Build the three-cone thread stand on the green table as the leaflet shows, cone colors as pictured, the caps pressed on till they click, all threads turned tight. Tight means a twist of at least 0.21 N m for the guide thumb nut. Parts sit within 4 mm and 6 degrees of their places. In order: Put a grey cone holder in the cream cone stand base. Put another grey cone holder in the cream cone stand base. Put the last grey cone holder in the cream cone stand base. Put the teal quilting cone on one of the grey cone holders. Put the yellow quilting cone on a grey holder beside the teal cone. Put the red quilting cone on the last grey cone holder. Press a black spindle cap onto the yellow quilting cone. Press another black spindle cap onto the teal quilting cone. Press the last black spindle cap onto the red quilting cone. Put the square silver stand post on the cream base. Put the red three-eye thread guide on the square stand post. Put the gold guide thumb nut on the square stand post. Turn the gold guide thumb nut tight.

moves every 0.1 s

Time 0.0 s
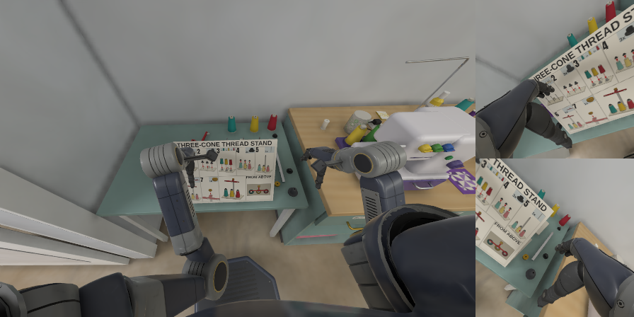C551 R565614330500600500481500598096t515488623i521606624m504606625r487607622l472604602e597616256 L460616329500600500519500402096t515512623i521394624m504394625r487393622l472396602e483619254

R499499499 L499500499
hold
Ri501500500r500489501l500498501
Ri502500500m501500500r500458494l502476507
Rm502500500r502437467l506446496
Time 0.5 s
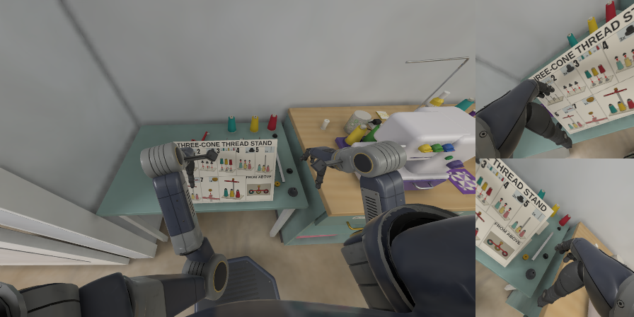C551 R565614330500600500481500598096t515488623i523605624m505606625r487574619l473587608e597616256 L460616330500600500519500402096t515512623i521394624m504394625r487393622l472396602e483619254

Rm502500500r503452448l507440467
Ri501500500l505464455
Rl501491467
Rl500501486
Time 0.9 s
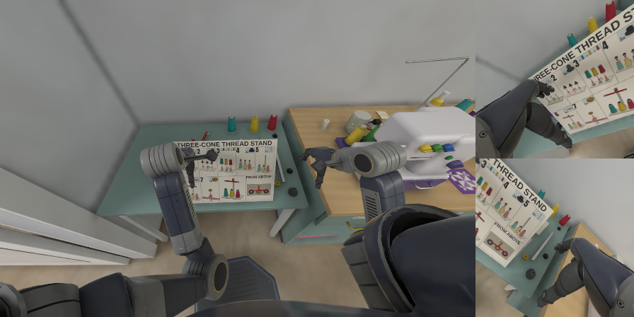C551 R565614330500600500481500598096t515488623i524605624m506606625r490540571l479538564e597616256 L460616330500600500519500402096t515512623i521394624m504394625r487393622l472396602e483619254

Rt500501500i500499500m500499500r500500495l500501495
R500502499500498500500t500509501i500488501m500491500l500501497
R500507501499494501500t500511501i500485501m500488500
R500513503498490502500t500514501i500487500m500488500
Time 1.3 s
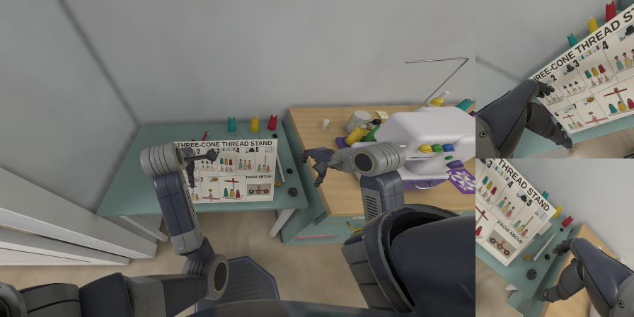C551 R566616331499600498475501597081t515498624i524592625m506596625r490540566l478539560e596617255 L460616330500600500519500402096t515512623i521394624m504394625r487393622l472396602e483619254

R501517504497486503500t500512500i500489500m500488500
R502519504497484503500t500512500i500488500m500488500
R502519504497484503500t500512500i500495500m500488500
R501520505497483504500t500505500i500495500m500495500
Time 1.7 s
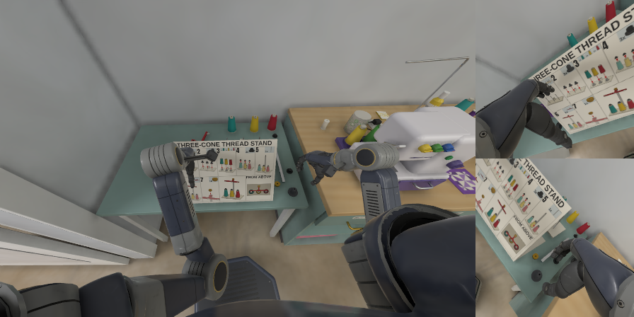C551 R566625333495600492452505588053t515513624i524581625m506581625r490540566l478539560e595617254 L460616330500600500519500402096t515512623i521394624m504394625r487393622l472396602e483619254

R501520505497483503500t500503500i500497500m500495500
R501520505497484503500t500498500i500499500m500499500
R501520505497484503500t500506499i500498499m500496499r500500499l501500499
R501520505497483503500t500503500i500499500m500498500r500501500l501500500e510492511
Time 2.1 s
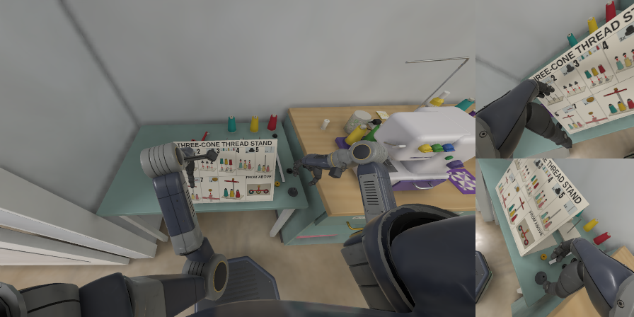C551 R567635335493599485431506572047t515516624i524578625m506578625r490540566l479539559e597616257 L460616329500600500519500402096t515512623i521394624m504394625r487393622l472396602e483619254

R501520505497483503500t500506500i500497500m500497500
R502523506496484503500t500499500i500500501m500500501
R502527507496484503500t500499500m500501500
R501527507497483504500i500501500
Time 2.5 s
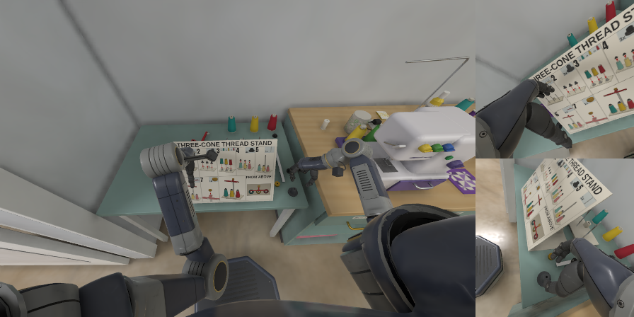C551 R568646338493597477414506551046t515517624i524577626m506577625r490541566l479539560e601612264 L460616329500600500519500402096t515512623i521394624m504394625r487393622l472396602e483619254

R501526506497483504500
R501524505497484503500
R500520504497484503500
R500517503497483503500
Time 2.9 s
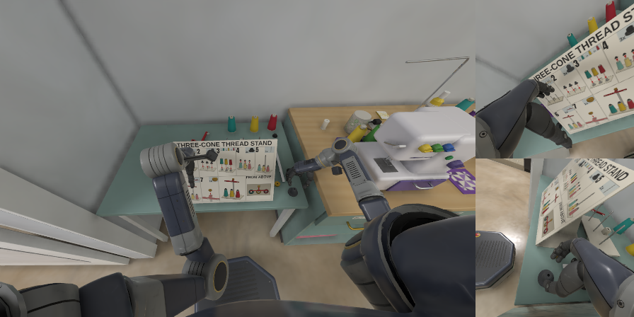C551 R568656341494595470404503527046t515517624i524577625m506578625r490541566l479539560e600609275 L460616329500600500519500402096t515512623i521394624m504394625r487393622l472396602e483619254

R500514502497484502500
R499509501498487502500
R499505500499490502500
R500502499499494501500
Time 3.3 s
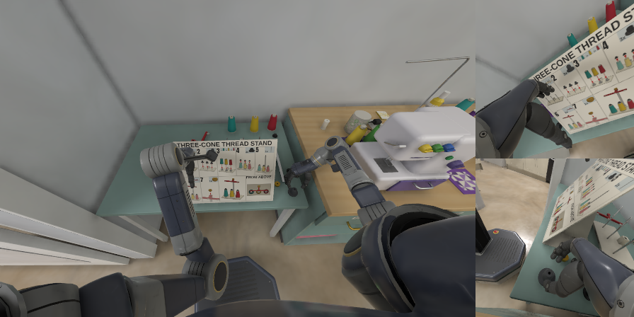C551 R569660341497594466400500508046t515517624i524577625m506578625r490541566l479539560e599605284 L460616329500600500519500402096t515512623i521394624m504394625r487393622l472396602e483619254

R500501499
R499500499
hold
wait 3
R499498498
